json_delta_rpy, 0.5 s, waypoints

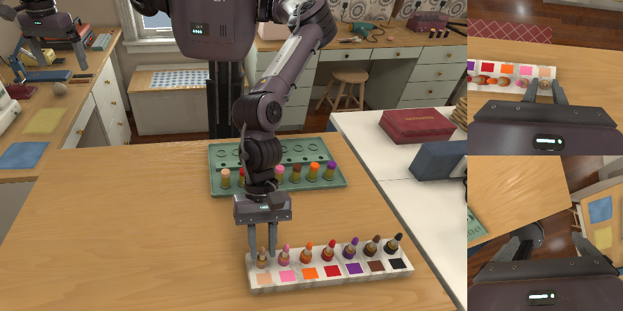R 445 -323 1184, 0 0 -100, 0 -100 0, 110. L 756 253 964, 46 14 -88, 30 -96 0, 28. Base. Camera 1072 243 1500, -74 -13 -66, -18 98 1

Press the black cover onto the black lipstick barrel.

{"right": {"position": {"x": -0.1, "y": 0.2, "z": -0.3}}, "left": {"position": {"x": -69.7, "y": -6.9, "z": 35.9}, "rotation": {"roll": 0.0, "pitch": 0.0, "yaw": -0.1}, "grip": 0.37}, "base": {"forward": -0.1, "left": 0.0, "turn_left": 0.0}}
